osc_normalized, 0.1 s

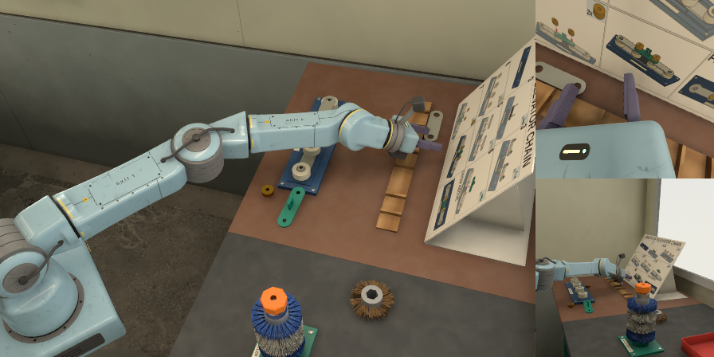R 932 -148 57, 80 -45 -39, -34 -89 31, 72. Base. Camera 244 -833 1056, 26 61 -75, 87 -49 -10

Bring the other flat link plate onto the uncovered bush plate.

[0.007, -0.001, -0.006, 0.000, 0.000, 0.000, -1.00, 0.000, 0.000, 0.000]
